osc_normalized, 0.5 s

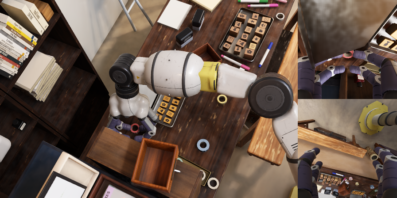R 549 -60 202, 7 16 -98, -93 37 0, 202, tips 29 -117 235, 29 116 235, -29 116 235, -29 -116 235. L 620 894 13, -40 17 -90, -39 -92 0, 30, tips 29 29 210, 29 -27 210, -29 -20 209, -29 20 209. Camera 200 794 1279, 40 0 -92, -29 -95 -12

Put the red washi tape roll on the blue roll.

[0.000, 0.002, 0.000, 0.000, 0.000, 0.000, -1.00, 0.000, 0.000, 0.000, 0.000, 0.000, 0.000, 0.000, 0.000, 0.000, 0.000, 0.000, 0.000, -0.037, -0.058, 0.265, 0.000, 0.001, 0.020, 0.85, 0.000, -0.008, -0.003, 0.000, 0.011, -0.003, 0.000, 0.011, -0.005, 0.000, -0.011, -0.005]
